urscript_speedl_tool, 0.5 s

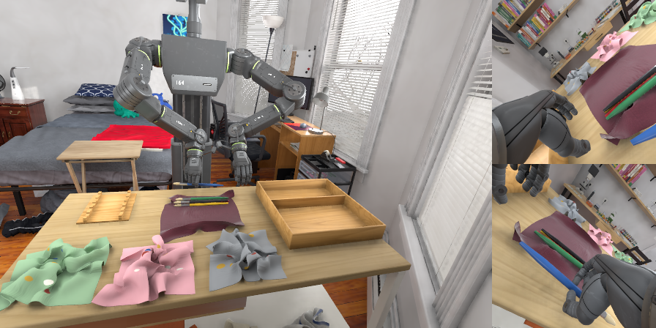R -162 468 891, 0 100 -1, 10 -1 -99, 3, tips 15 27 90, 15 48 91, 6 38 54, -8 35 48, -18 35 44. L 5 420 875, 5 99 -17, -25 17 95, 44, tips 13 -11 105, 18 -67 105, 3 -68 105, -11 -68 102, -23 -70 91. Base. Camera 499, 3 37 93, 100 -8 0

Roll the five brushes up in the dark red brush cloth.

speedl(in_tool([0.017, 0.084, -0.003, 0.08, 0.00, -0.09]), a=5) # right
rq_move(255) # right
set_thumb([0.000, 0.000, 0.000]) # right
set_index([0.000, 0.000, 0.000]) # right
set_middle([0.000, 0.000, 0.000]) # right
set_ring([0.000, 0.000, 0.000]) # right
set_little([0.000, 0.000, 0.000]) # right
speedl(in_tool([0.000, 0.000, 0.000, 0.00, 0.00, 0.00]), a=5) # left
rq_move(115) # left
set_thumb([0.000, 0.000, 0.000]) # left
set_index([0.000, 0.000, 0.000]) # left
set_middle([0.000, 0.000, 0.000]) # left
set_ring([0.000, 0.000, 0.000]) # left
set_little([0.000, 0.000, 0.000]) # left
set_base([0.000, 0.000, 0.000])
